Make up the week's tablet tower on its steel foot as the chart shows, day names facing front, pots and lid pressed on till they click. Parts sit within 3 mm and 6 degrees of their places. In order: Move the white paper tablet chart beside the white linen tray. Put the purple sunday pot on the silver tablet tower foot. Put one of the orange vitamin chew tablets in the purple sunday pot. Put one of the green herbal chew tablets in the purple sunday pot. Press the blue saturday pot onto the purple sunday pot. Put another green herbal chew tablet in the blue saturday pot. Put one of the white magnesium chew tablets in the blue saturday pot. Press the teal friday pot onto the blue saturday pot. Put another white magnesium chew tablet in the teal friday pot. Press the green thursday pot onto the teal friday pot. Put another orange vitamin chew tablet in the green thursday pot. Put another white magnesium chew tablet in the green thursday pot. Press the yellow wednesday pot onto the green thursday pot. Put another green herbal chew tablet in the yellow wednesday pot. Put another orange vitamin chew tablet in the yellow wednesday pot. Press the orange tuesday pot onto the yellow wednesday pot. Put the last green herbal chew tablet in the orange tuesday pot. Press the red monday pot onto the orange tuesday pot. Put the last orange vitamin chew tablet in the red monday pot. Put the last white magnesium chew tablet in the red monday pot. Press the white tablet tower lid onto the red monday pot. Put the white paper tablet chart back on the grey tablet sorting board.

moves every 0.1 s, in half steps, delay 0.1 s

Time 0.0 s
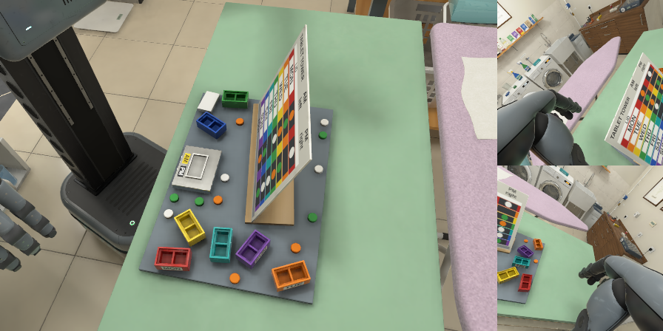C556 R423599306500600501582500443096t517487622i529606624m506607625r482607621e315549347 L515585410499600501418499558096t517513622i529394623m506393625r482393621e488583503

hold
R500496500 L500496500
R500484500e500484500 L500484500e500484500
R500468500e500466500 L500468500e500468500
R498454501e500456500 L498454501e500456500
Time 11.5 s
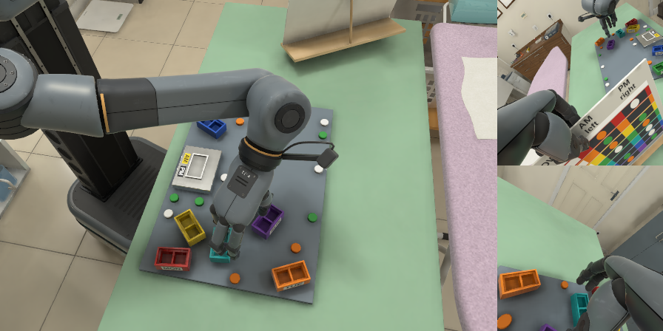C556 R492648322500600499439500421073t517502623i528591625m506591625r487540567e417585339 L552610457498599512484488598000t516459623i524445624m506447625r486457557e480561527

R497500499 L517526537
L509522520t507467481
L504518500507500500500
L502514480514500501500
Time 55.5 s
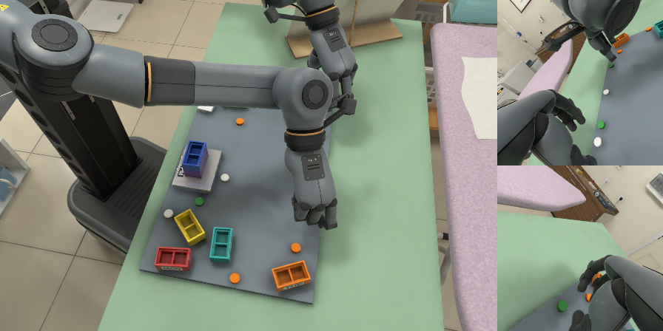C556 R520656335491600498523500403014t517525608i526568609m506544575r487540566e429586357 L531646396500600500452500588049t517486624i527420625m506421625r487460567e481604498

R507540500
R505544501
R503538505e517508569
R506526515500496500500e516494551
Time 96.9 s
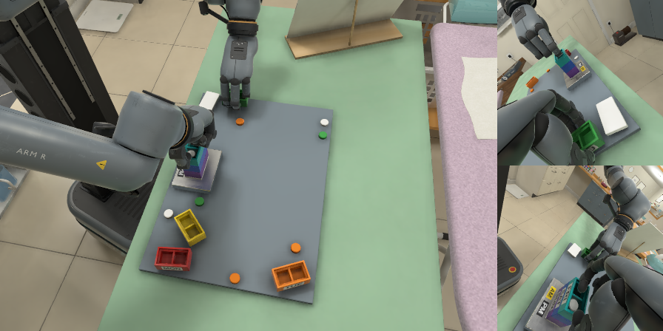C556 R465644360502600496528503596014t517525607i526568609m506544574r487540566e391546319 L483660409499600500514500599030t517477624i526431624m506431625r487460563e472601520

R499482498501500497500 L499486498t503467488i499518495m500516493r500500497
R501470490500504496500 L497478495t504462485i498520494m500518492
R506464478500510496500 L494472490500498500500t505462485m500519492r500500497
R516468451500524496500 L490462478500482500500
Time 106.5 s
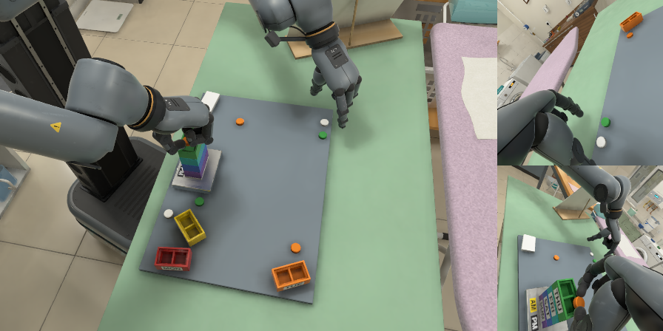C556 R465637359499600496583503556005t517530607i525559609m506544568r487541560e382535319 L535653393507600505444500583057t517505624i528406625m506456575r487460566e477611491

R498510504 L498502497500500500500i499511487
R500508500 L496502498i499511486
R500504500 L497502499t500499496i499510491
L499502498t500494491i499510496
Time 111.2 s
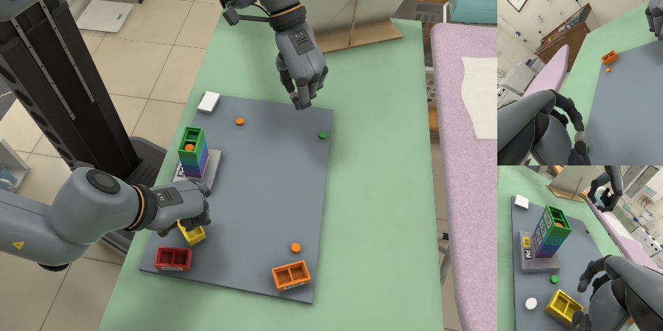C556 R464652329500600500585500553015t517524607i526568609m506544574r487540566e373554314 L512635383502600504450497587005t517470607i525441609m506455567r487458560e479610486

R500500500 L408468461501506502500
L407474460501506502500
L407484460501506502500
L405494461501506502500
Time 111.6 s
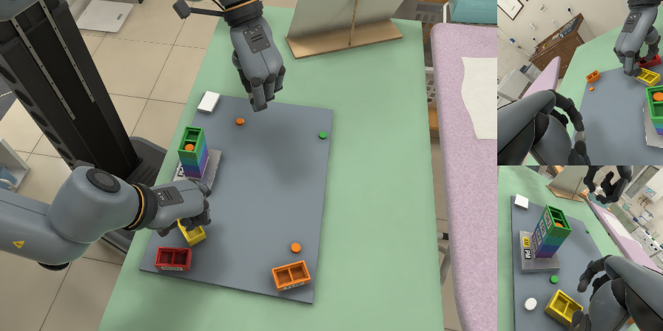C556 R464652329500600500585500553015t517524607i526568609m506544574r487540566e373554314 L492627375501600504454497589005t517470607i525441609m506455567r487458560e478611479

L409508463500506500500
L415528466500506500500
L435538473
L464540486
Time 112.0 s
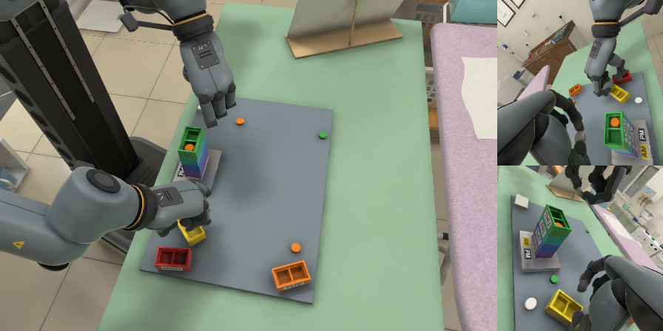C556 R464652329500600500585500553015t517524607i526568609m506544574r487540566e373554314 L473629367501600505458496591005t517470607i525441609m506455567r487458560e474614470

L486530496
L497514499
hold
L500500500
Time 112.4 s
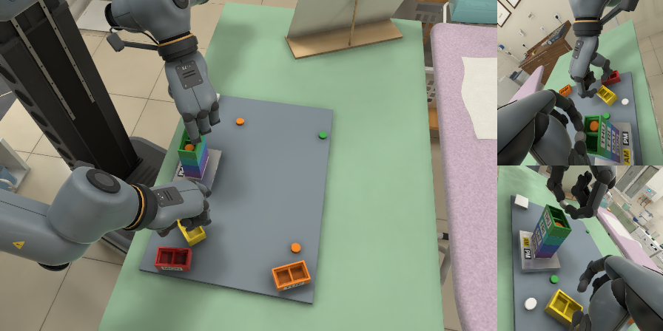C556 R464652329500600500585500553015t517524607i526568609m506544574r487540566e373554314 L468635365501600505458496591005t517470607i525441609m506455567r487458560e471616469

hold
Rt500500501i500502502m500500501
Rt499494508i501509510m500501512
Rt499481515i502523516m500514534
Rt500469513i502530512m500544546
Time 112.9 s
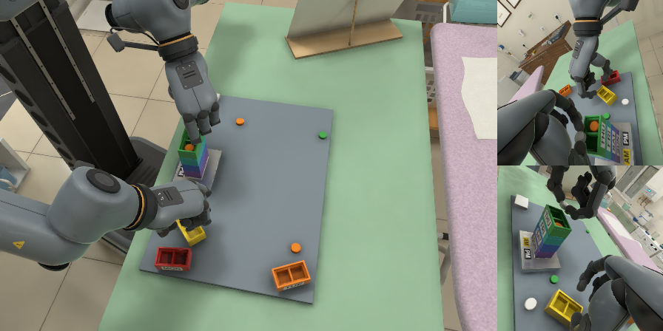C556 R464652329500600500585500553022t517521613i526575617m506544583r487540566e373554314 L468636365501600505459496591005t517470607i525441609m506455567r487458560e471616469

Rt501472506i502524504m500557535
Rt501483500m500545514
Rt500492498i501505498m500524500
Rt500497499m500509499
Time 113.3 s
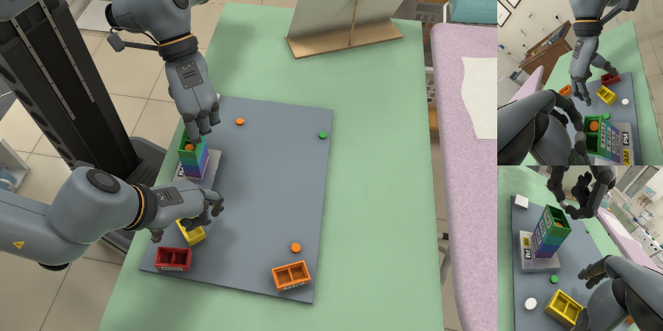C556 R464652329500600500585500553096t517489623i529603625m506601625r487540566e373554314 L468636365501600505459496591005t517470607i525441609m506455567r487458560e471616469

hold
Rt500507502i500501500m500498500
R498502501t500513502i500495500m500491500 L497504502
R498504504t500516501i499490500m500488500 L492506502
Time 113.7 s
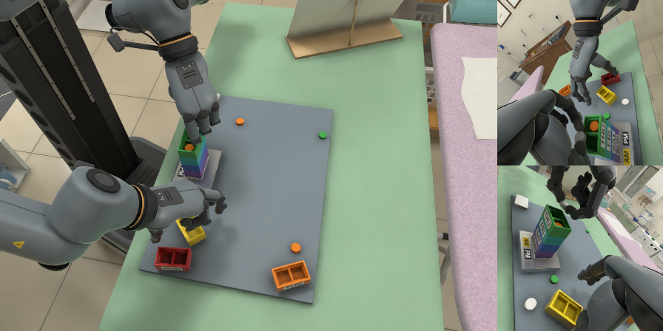C556 R464652329500600500585500553096t517491623i529602625m506605625r487540566e373554314 L468636365501600505458496591005t517470607i525441609m506455567r487458560e471616469

R496506505t500512500i499489500m500488500 L491510501
R496506505t500509499i499490499m500488500 L493512500
R498504504t500507500i499490500m500488500 L497512499
R498504504i500495500m500493500 L500508500
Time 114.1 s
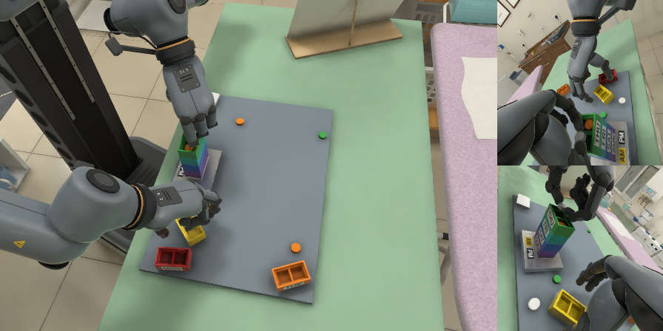C556 R463653329500600500585500553064t517507623i527587625m506589625r487540566e373554314 L466638365501600505458496591005t517470607i525441609m506455567r487458560e470617470

R498514504t500508500i500501500m500500499r500500499
R498522501t499500500i500499500m500499500r500500501
R500524500t500499500i500499500m500499500r500500501 L500500500
R499522498t500502500i500497500m500496500r500500499
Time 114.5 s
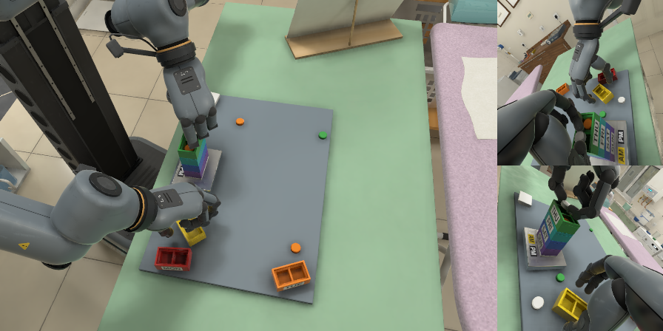C556 R463657330500600500585500553055t517512624i527584625m506584624r487540567e373556314 L466639365501600505459496591005t517470607i525441609m506455567r487458560e470617470

R499518498t500502500i500497500m500497500r500500499
R500514500i500499500m500499500
R501508502t500505500i500497500m500498500r500500498
Rt500499500i500500499m500500501r500500501
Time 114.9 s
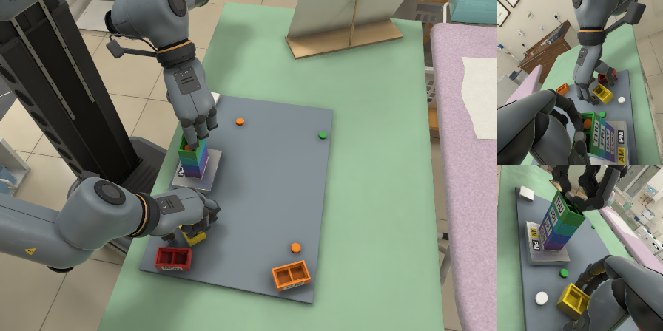C556 R463660330500600500585500553051t517513624i527582625m506581624r487540566e374559314 L466639365501600505459496591005t517470607i525441609m506455567r487458560e470617470

Rt500503500i500498500m500498500r500500501
Rt500499500m500499500
Rt500501500m500498500 Lt501498500
Rt500504500i500495500m500495500 Lt500499500i500501499
Rm500495500 Lt500501500i500499500
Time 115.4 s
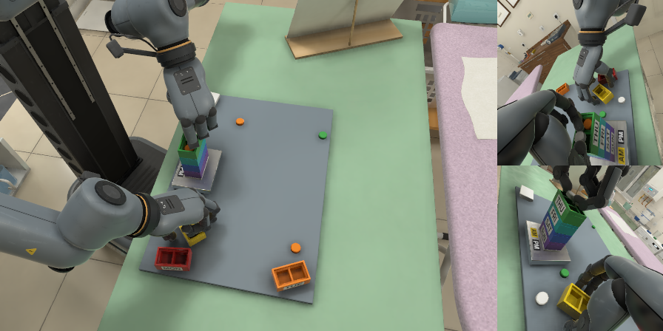C556 R463660330500600500585500553048t517515624i527580625m506580625r487540566e374559314 L466639365501600505459496591005t517470607i525441609m506455567r487458560e470617470

Rt500504500i500495500m500495500
Rt500504500i500495500m500495500 Lt500502500i500498500
Rt500504500i500495500m500495500 Lt500503500i500497500
Rt500504500i499495500m500495500 Lt500505500i500495500
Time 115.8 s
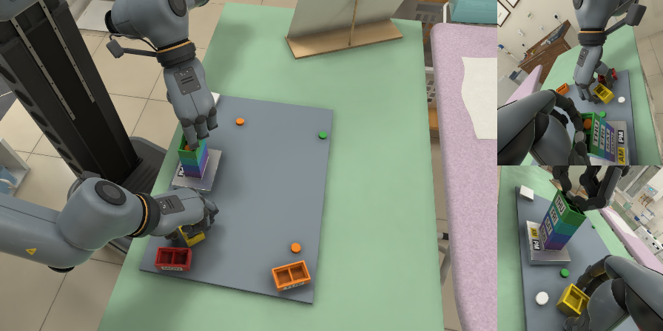C556 R463660330500600500585500553037t517520624i526574625m506573625r487540566e374559314 L466639365501600505459496591007t517471607i525439609m506455567r487458560e470617470

Rt500504500i499495500m500495500 Li500494500m500501504r500501503
Rt500501500i500499500m500499500 Lt500502500m500501505r500501505
Rt500505499i500498499m500499499r500500499 Lm500500505r500501505
Rt500506499m500498499r500500497 Lm500500504r500501504
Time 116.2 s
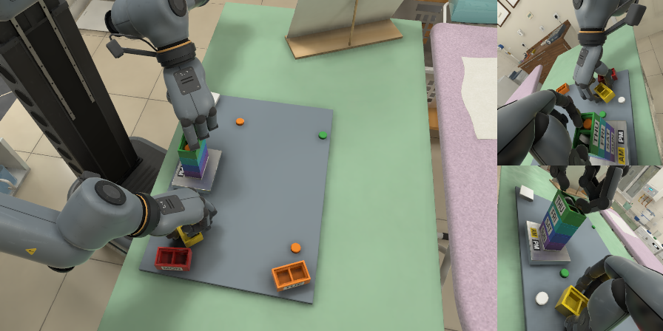C556 R463660330500600500585500553031t517522624i526570625m506569625r487540566e374559314 L466639365501600505459496591015t517476607i526433609m506456571r487459562e470617470

Rt500507499i500496499m500496499
Rr500500497
Rt501508499r500500497
R501496502t502519495i499491498m500491497 L498494501499500498500
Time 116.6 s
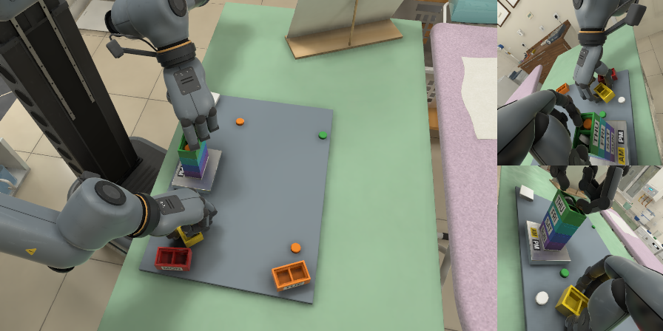C556 R463660330500600500585500553030t517522624i526569624m506569625r487540563e374559314 L466639365501600505459496591015t517476607i526432609m506456574r487460566e470617470

R501488502t504532489i499484496m500485494r500501498 L498484501500500496500
R498480501t505538484i498480494m500481492r500501498 L503474505500500496500
R499472503r500501497 L505468509500500496500
R500464504500486500500t504537485i498479494m500480492 L517472525500500496500e515490517
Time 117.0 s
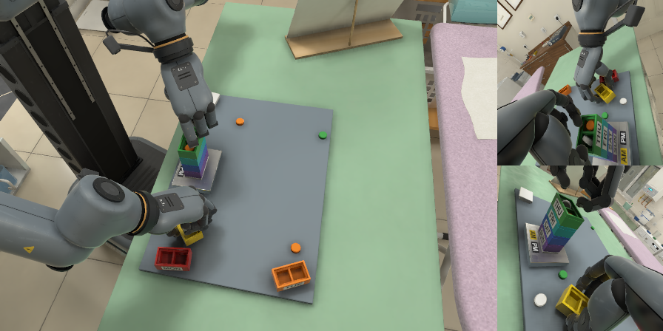C556 R463658330500600500585500553027t517525623i526569625m506569625r487541560e374558314 L467636365503600504458498591015t517476607i526432609m506456574r487460566e471616470

R501458506500468500500i498479493r500501498 L530484543500498496500e516492539
R501458509498454501500r500501498 L542512556500496496500
R500460512498446501500 L549540564500496496500
R501462513501442502500 L550558568500496496500
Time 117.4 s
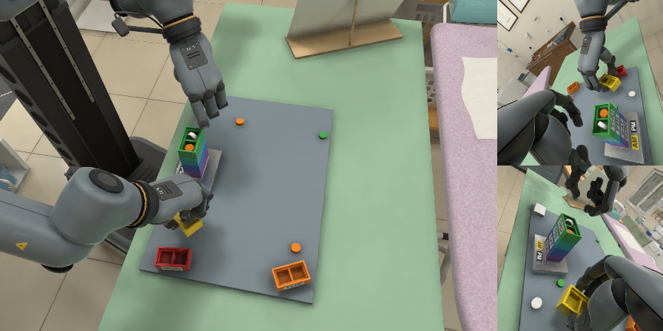C556 R463650331500600499572500570027t516525623i526569625m506569625r486542557e374554314 L473633373507600504457499590015t517476607i526432609m506456574r487460566e473615478

R500464516501442502500 L547566565501496497500
R501464518499442503500 L544570560502496499500
R499466519499442503500 L542570556500494500500
R500466523500444500500 L534558545
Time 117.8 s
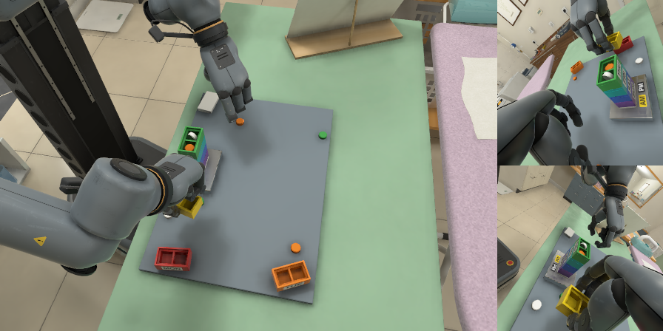C556 R463642334500600500536500593027t516525623i525569625m506569625r486543556e381553315 L483647387508600504454500589015t517476607i526432609m506456574r487460566e470617495

R499468526500444500500 L523540531
R500470528499442503500 L512520516
R499474531499442503500e550484517
R499476533500442500500e545484518
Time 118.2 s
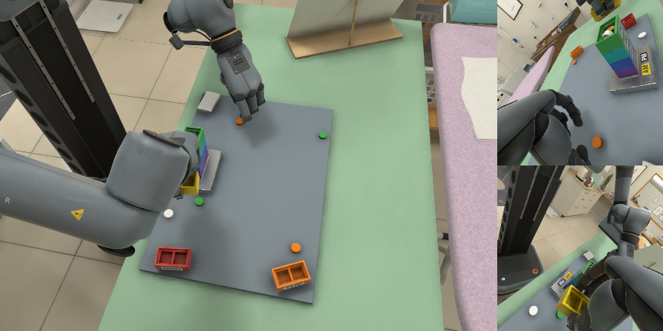C556 R462635339500600500493500600027t516525623i525569625m506569625r486543556e389552317 L488656394508600504453500588015t517476607i526432609m506456574r487460566e467616504

R499478533500442500500
R498482536498444501500t506537485
R498484536498444501500
R499484538499442503500
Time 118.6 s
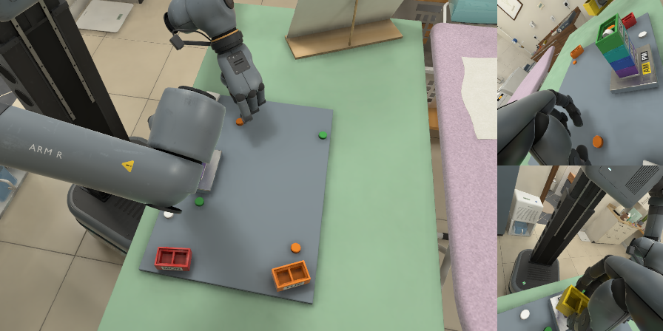C556 R462630346501600500452500588027t516525623i525569625m506569625r486543556e398549321 L488656394508600504453500588015t517476607i526432609m506456574r487460566e467617504

R497486539499442503500
R498490540498444501500
R498494540500444500500 L500500500
R498496540500444500500
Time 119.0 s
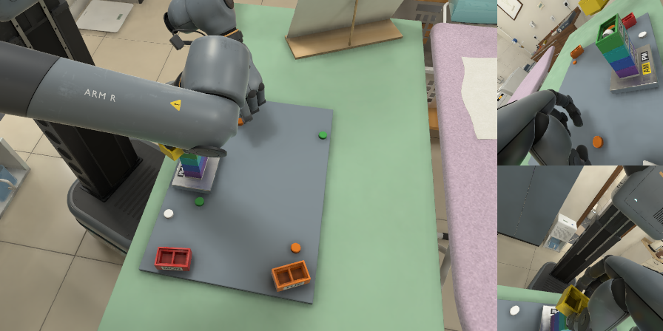C556 R462627354500600500419500559027t517525623i526569625m506569625r486543556e407547326 L488656394508600504453500588015t517476607i526432609m506456574r487460566e467617504

R498498540500444500500
R498502540498458501500
R497506539498476501500
R498506524500490500500e512492512
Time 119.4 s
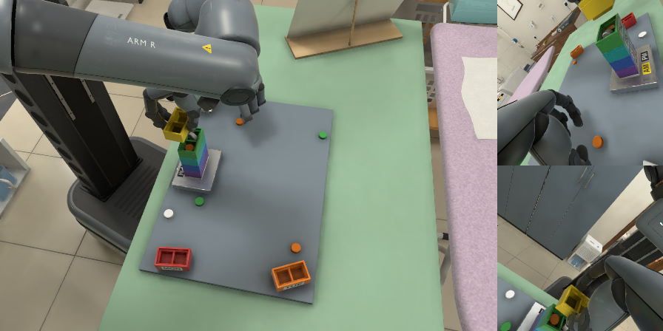C556 R461627363500600500403500524027t517525623i525569625m506569625r486543556e414546331 L488656394508600504453500588015t517476607i526432609m506456574r487460566e467617504

Re506494506
hold
hold
R496492486 L493482492499500503500
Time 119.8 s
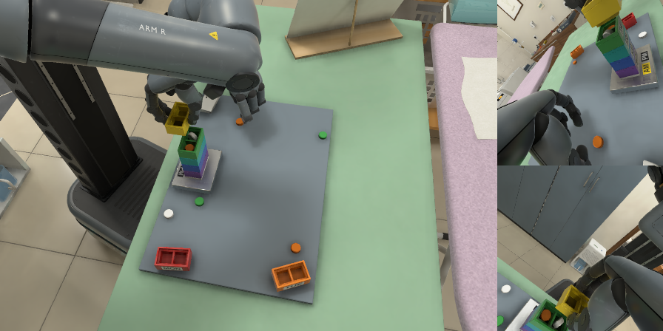C556 R461628366500600500402500519027t517525623i526569625m506569625r486543556e415545333 L488656394508600504453500588015t517476607i526432609m506456574r487460566e467616504

R491486468 L486462480497502506500
R484492442 L472446461497504506500e521496465
R480504419 L458440444497504506500
R478516406 L449438433497504506500
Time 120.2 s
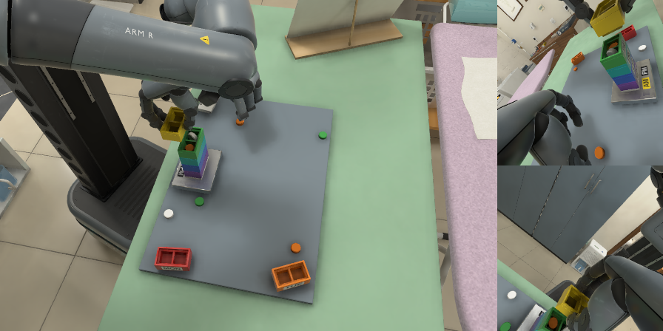C556 R460626359500600500402500520027t517525623i525569625m506569625r486543556e412544330 L485649390505600502454500589015t517476607i526432609m506456574r487460566e470616500

R477522407 L447442429498506508500
R478526408 L448446431499506505500
R479528410 L450450434
R479534413 L460462447498502501500
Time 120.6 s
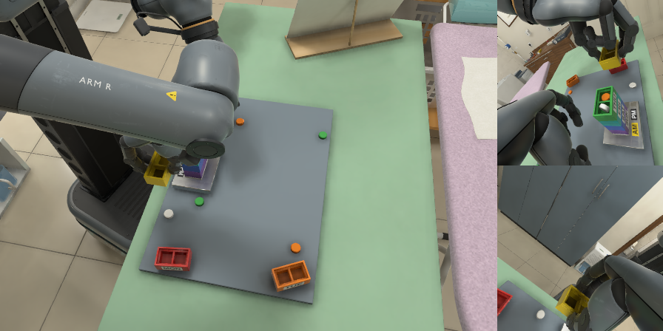C556 R455630339500600501402500520027t517525623i525569625m506569625r486543556e404546325 L474636375500600501457500591015t517476607i526432609m506456574r487460566e473616483

R477538414 L473474465
R480544419e491518493 L485488483500502500500
R484548430497498499500
R490544455 L501500502
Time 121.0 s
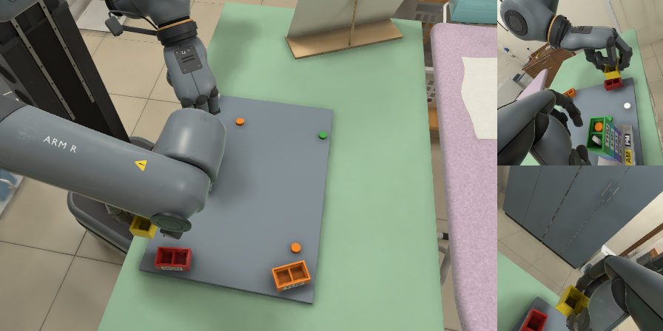C556 R450639320500600501402500520027t517525623i525569625m506569625r486543556e401550322 L467630366500600500459500591015t517476607i526432609m506456574r487460566e473615472

R494534478
R499518494
hold
R500500500
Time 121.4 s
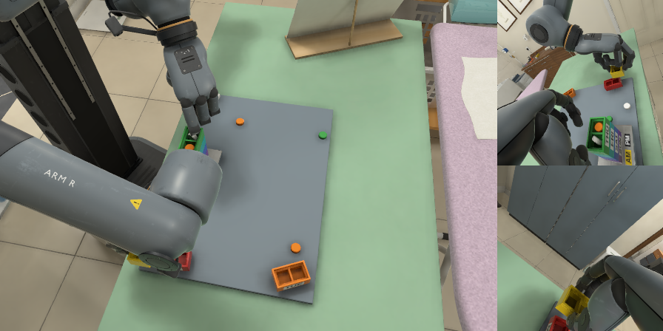C556 R449646314500600500402500519027t517525623i525569625m506569625r486543556e402554322 L467630366500600500459500591015t517476607i526432609m506456574r487460566e473615472

hold
Li500499501
Lt513493503i501491505m500499506r500500502
Lt536476501i503467508m500489531r500501515
Lt547457490i505444499m500447549r499475546
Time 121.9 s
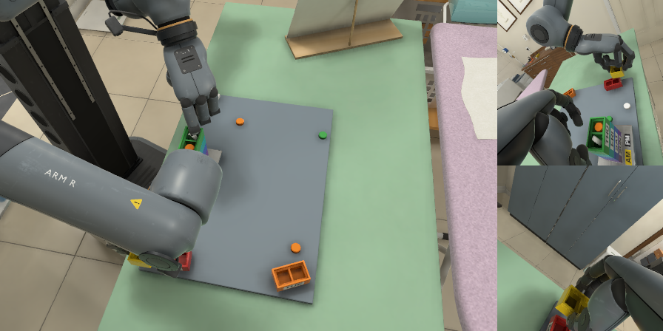C556 R449646314500600500402500519027t517525623i526569625m506569625r486543556e402554322 L467630367500600500459500591015t520474608i526429611m506456576r487460567e473615472

Rt507537485 Lt535444474i506443486m500404527r494424545
Lt504443465m500406492r492404516
Lt490462475r493423482
Lt493486491i501494494m500489492r497473486
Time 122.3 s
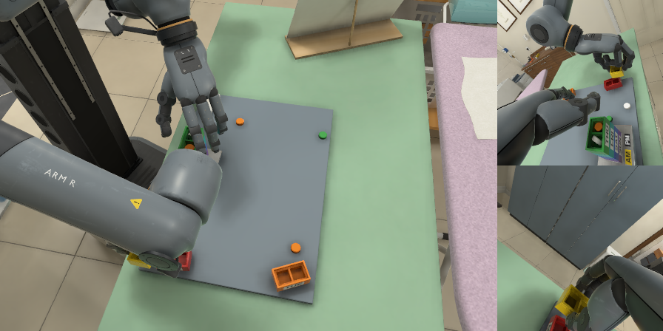C556 R449646314500600500402500519027t518524624i526569625m506568624r486543556e402554322 L467630367500600500459500591033t571415586i532365604m506367618r482391619e473615472

Lt497501502i499506506m500508506r499494495
Lt496515510i496537524m500547521r502519511
Rt503538484m500482492 Lt487528512i493571527m500587500r506568512
Lt476539507i492577513m500586467r508592479
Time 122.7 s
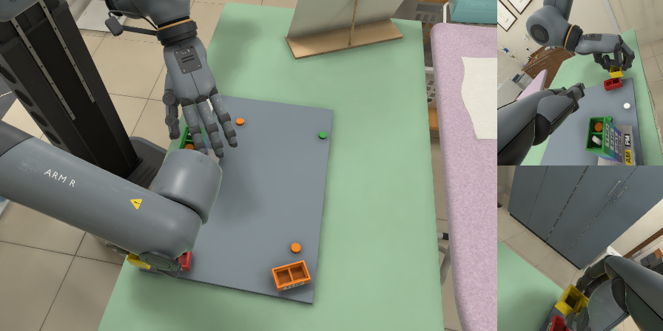C556 R449646314500600500402500519027t519524624i526569625m506567624r486543556e402554322 L467630367500600500459500591017t561404580i531373611m506369617r479366607e473615472

Lt469540498i495551501m500552451r505570454
Lt477528494r502528455
Lt487513495i499506499
Lt491504495i500502499m500501496r500500493
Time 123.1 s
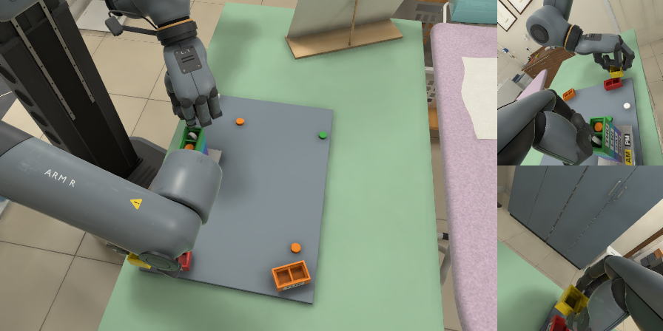C556 R449646314500600500402500519027t518524624i525569625m506568624r486543556e402554322 L467630367500600500459500591000t534450586i524448625m506455579r487459574e473615472

L500502500t496502498i500502499
L501510502t499501498i500504499r500500499
L504520502t499500498
L504520502i500502499
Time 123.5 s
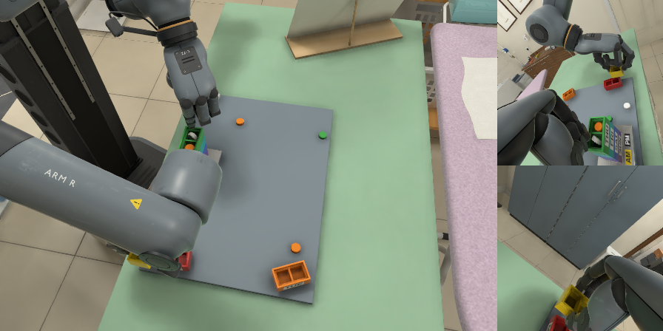C556 R449646314500600500402500519027t518524624i525569625m506568624r486543556e402554322 L468631367500600500459500591000t524457582i524451624m506456575r487459567e473616472

L501514502
L498508501
L499504498i500501500
L498502497i500500501
